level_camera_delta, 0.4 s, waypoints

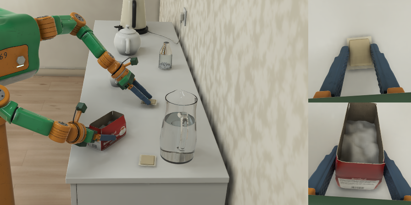R -138 764 1282, 48 45 75, 84 1 -54, 65. L 10 769 1579, 74 67 -6, -10 1 -100, 39. Camera 797, 2 44 90, 100 -4 0

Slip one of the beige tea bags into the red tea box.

R500501500500500500498 L513448461502510509497
